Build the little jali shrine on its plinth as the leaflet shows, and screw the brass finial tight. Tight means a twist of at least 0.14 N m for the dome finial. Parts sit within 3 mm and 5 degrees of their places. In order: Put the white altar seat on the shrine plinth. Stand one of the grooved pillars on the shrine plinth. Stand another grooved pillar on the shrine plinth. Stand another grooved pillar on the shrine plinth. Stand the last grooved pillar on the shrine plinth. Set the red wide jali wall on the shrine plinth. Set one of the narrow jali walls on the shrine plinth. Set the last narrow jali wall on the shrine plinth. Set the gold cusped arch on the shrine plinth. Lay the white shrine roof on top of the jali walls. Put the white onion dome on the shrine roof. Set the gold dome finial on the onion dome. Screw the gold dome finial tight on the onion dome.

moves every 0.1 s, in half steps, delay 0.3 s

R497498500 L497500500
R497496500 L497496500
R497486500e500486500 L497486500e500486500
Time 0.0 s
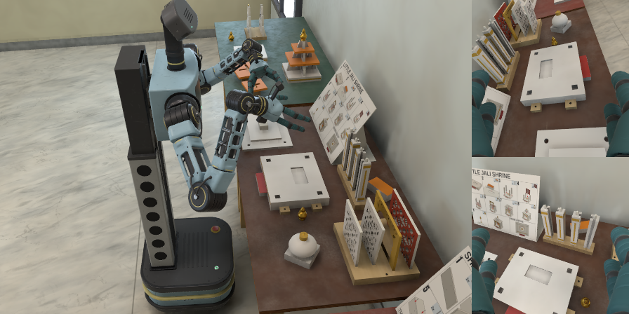C538 R539702566576548544546509411112t519434631i519566631m481566631r481434631e470739509 L524736666522540411404527488112t519566631i519434631m481434631r481566631e451760724

R497470500e500472500 L499470501e500470500
R497454500e500454500 L499454501e500454500
R497440500e503440497 L497440500e504446501
R499434501e504434496 L497434500e507442504
R499436501e504436496 L497436500e506442503
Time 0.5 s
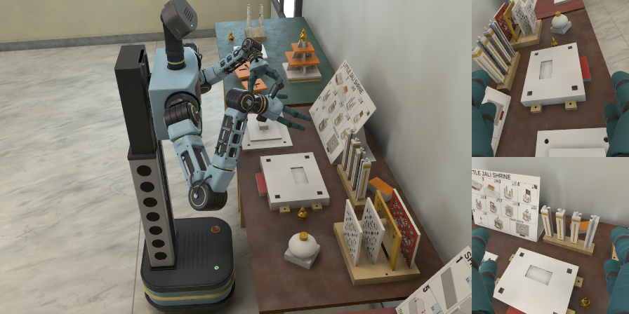C538 R539699566576548544546509411112t519434631i519566631m481566631r481434631e471735509 L524733666522540411404527488112t519566631i519434631m481434631r481566631e451756725

R497440500e501442499 L497440500e503444500
R497442500e500446500 L497444500e501444499
R497440500e500444500 L497442500e503444500
R497442500e500444500 L500442500e501444501
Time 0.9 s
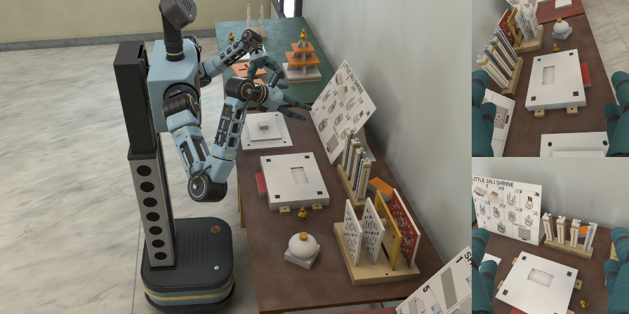C538 R539689566576548544546509411112t519434631i519566631m481566631r481434631e471725508 L524723666522540411404527488112t519566631i519434631m481434631r481566631e452747725

R497444500e500446500 L500444500e500444500
R497446500e499446501 L499446501e500444500
R497444500e500446500 L497444500e500446500
R497446500e500446500 L497446500e500446500
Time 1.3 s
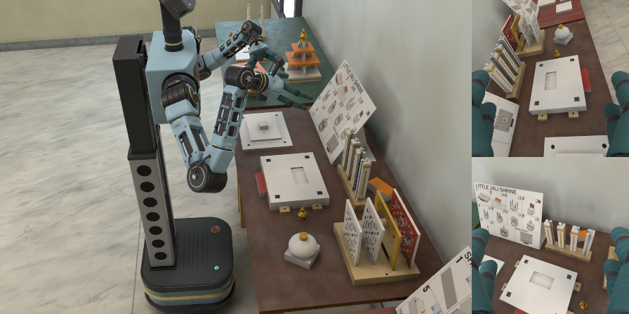C538 R539680566576548544546509411112t519434631i519566631m481566631r481434631e471715508 L524714666522540411404527488112t519566631i519434631m481434631r481566631e452737725

R497448500e499450501 L497448500e499448499
R497458500e495458506 L497458500e493450496
R497470500e495472506 L497470500e493462496
hold
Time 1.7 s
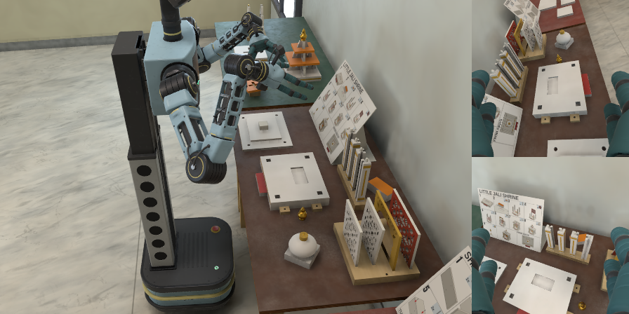C538 R539672566576548544546509411112t519434631i519566631m481566631r481434631e471709508 L524706666522540411404527488112t519566631i519434631m481434631r481566631e452731725

L497494500
hold
hold
B500499503
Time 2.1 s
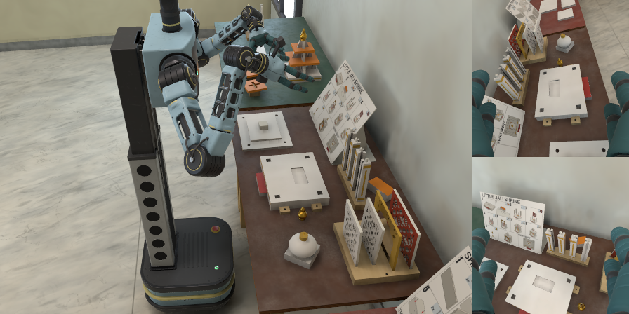C538 R539667566576548544546509411112t519434631i519566631m481566631r481434631e470704509 L524700666522540411404527488112t519566631i519434631m481434631r481566631e451724724

B502495511
B504490523
R500500497 B506485535
B507480545
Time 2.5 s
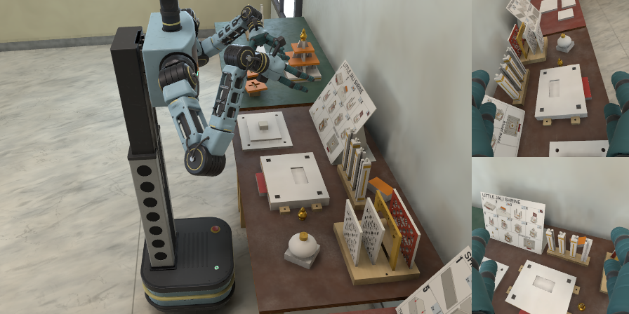C538 R540666567575548545547509412112t519434631i519566631m481566631r481434631e472703509 L523700667523540411405527487112t519566631i519434631m481434631r481566631e450724724

B509475555
B511472563
B512470569
B513468574
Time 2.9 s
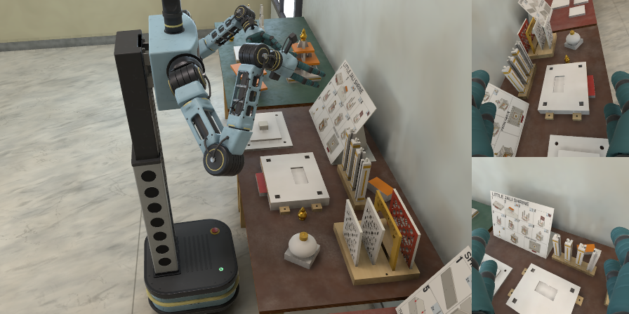C538 R551666574569548554558509419112t519434631i519566631m481566631r481434631e491703507 L521700671535540415407527474112t519566631i519434631m481434631r481566631e440724718

B514467577
B514467578
B513467576
B513468572
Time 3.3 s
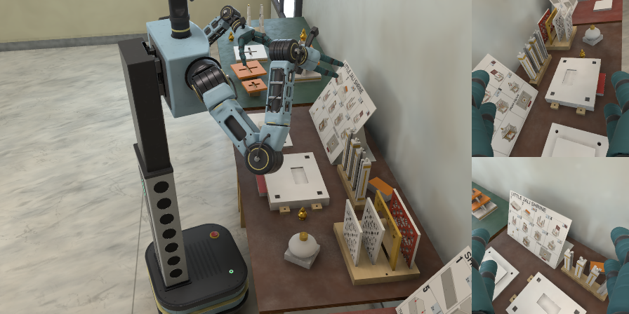C538 R565666588555548568574509434112t519434631i519566631m481566631r481434631e521703511 L515700676553540425415527455112t519566631i519434631m481434631r481566631e426724705

B512471567
B510474560
B508478552
B507482542
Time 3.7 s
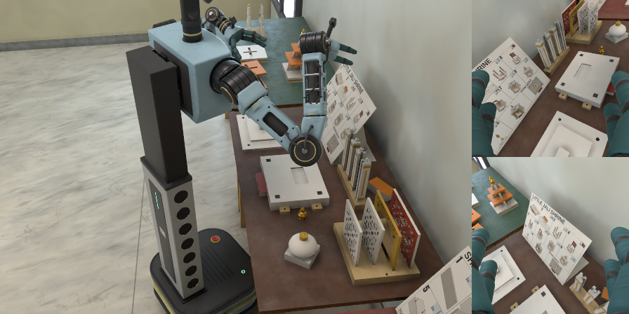C538 R577667606539548579587509452112t519434631i519566631m481566631r481434631e551703521 L508700680568540438427527437112t519566631i519434631m481434631r481566631e415724689

B505487531
B503492519
hold
hold
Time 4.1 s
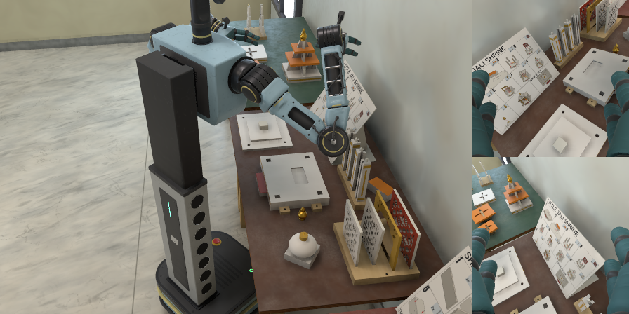C538 R581667617528548583593509464112t519434631i519566631m481566631r481434631e567703530 L503700682575540448436527428112t519566631i519434631m481434631r481566631e410724678

R497500500t500501500i500499500m500499500r500501500 B500500500
R516518506496496499500t500512500i500488500m500488500r500512500
R539538511489492498500
R563564517481486497500t500511500i500489500m500489500r500511500
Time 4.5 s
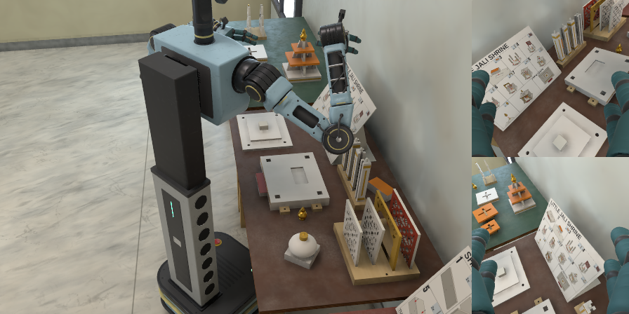C538 R581666619527548583593509465112t519434631i519566631m481566631r481434631e568703531 L503700683576540449437527427112t519566631i519434631m481434631r481566631e409724677

R577582519477482495500t500510499i500490499m500490499r500510499
R580598513473478494500t500511500i500490500m500490500r500511500
R578608503470476494500t500510500i500490500m500490500r500510500
R573616488468474493500i500490500m500490500r500510500
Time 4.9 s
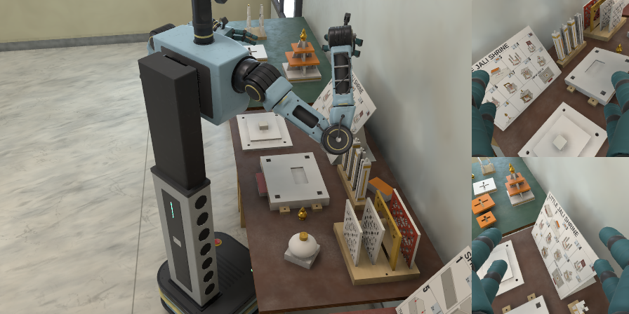C538 R590675622522555581595505471088t519448631i519552632m481552632r481447631e567704530 L503700683576540449437527427112t519566631i519434631m481434631r481566631e409724677

R565620475466474493500i500497500m500497500r500503500
R559622464466474493500t500507500i500490500m500490500r500510500
R555622460466474493500t500500499i500500499m500500499r500500499
R552622458466474493500t500499500i500501500m500501500r500499500
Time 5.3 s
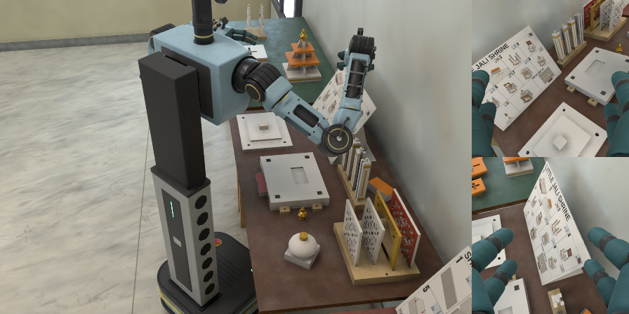C538 R602694621512567573599498485068t519458631i519542631m481542631r481458631e566705529 L503700683576540449437527427112t519566631i519434631m481434631r481566631e409724677

R552624458466474493500
R550622456464474492500i500502500m500502500
R550622456464474492500r500499500
R550622456464474492500
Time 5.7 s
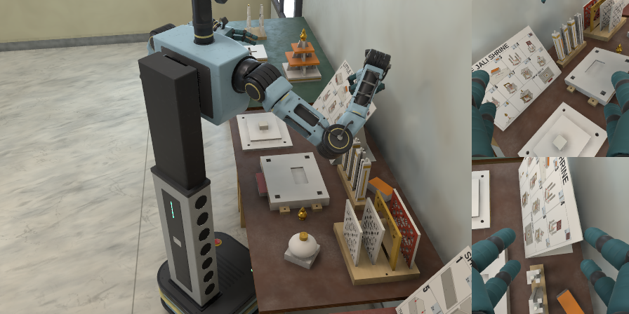C538 R611714615505580560600493501067t519458631i519541631m481541631r481459631e566704527 L503700683576540449437527427112t519566631i519434631m481434631r481566631e409724677

R552622458466472493500
R552622458466472493500
R549622458464474492500
R546620455466474490500
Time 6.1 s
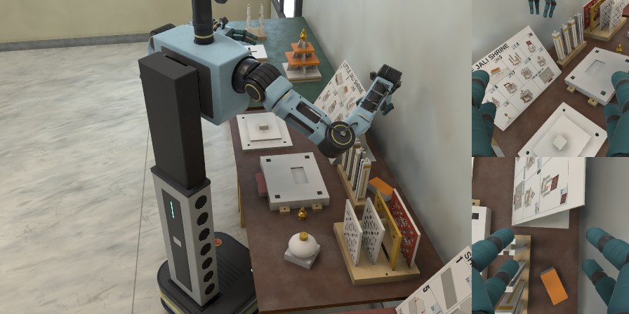C538 R620735607500590544598491518068t519458631i519542631m481542631r481458631e568703530 L503700683576540449437527427112t519566631i519434631m481434631r481566631e409724677

R541620451466474490500
R534618442466474490500
R523614432467474492500
R510608423468476493500
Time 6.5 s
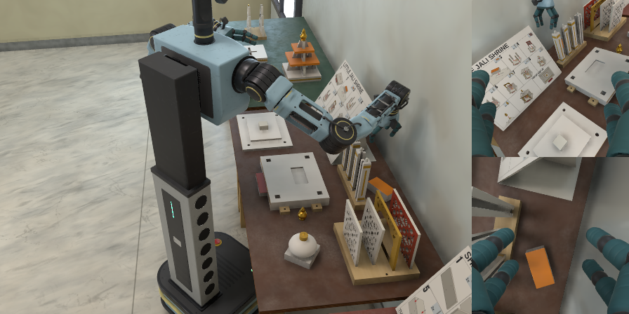C538 R628755600498596526594493535068t519458631i519542631m481542631r481458631e570705537 L503700683576540449437527427112t519566631i519434631m481434631r481566631e409724677

R499600418471478493500
R495582425476482494500
R491562438481486494500
R494536462
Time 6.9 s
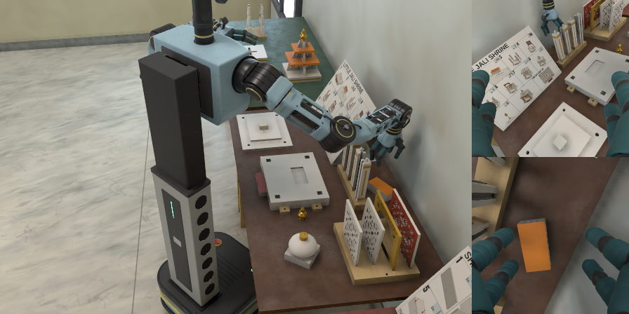C538 R631774588498600509587497548068t519458631i519542631m481542631r481458631e570707540 L503700683576540449437527427112t519566631i519434631m481434631r481566631e409724677

R496518480494496497500
hold
R497500497
hold
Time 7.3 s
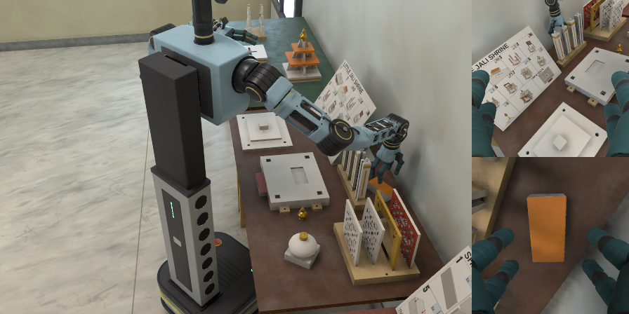C538 R631782580500600501584499554068t519458631i519542631m481542631r481458631e568708538 L503700683576540449437527427112t519566631i519434631m481434631r481566631e409724677

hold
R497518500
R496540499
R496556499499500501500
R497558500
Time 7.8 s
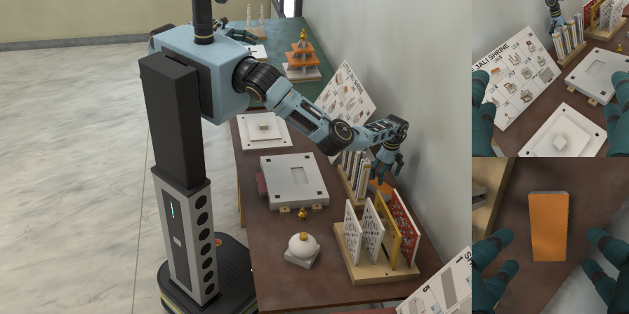C538 R630782580501600500584499554068t519458631i519542631m481542631r481458631e568708538 L503700683576540449437527427112t519566631i519434631m481434631r481566631e409724677

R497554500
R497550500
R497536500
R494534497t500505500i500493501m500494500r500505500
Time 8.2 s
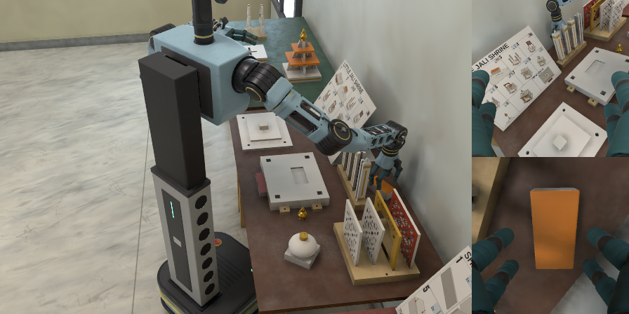C538 R630790579500600500584500554068t519458631i519542631m481542631r481458631e568710542 L503700683576540449437527427112t519566631i519434631m481434631r481566631e409724677

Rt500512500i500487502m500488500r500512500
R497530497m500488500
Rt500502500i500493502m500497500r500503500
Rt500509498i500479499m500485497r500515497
